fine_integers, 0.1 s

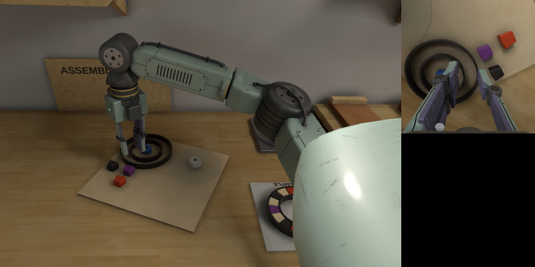R 673 399 71, 0 -1 -100, -58 82 0, 29. Base. Camera 44 261 543, 82 -5 -57, -4 -100 3
67338,39881,7096,9515,-29875,82,2934,0,0,0

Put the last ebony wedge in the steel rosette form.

65881,43216,6896,14593,-27834,5,2934,-3,-3,0
